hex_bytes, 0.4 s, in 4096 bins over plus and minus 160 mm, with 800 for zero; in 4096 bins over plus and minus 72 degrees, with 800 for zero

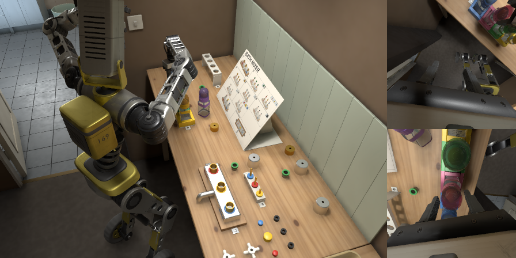R -112 930 1332, 0 100 0, -82 0 -57, 60. L -367 734 1348, 0 100 -1, 64 0 -77, 60. Base. Camera 1076, -2 69 72, 100 3 0

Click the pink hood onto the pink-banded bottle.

90B82F4967FF7FD7CE754800800800800800800754800800800
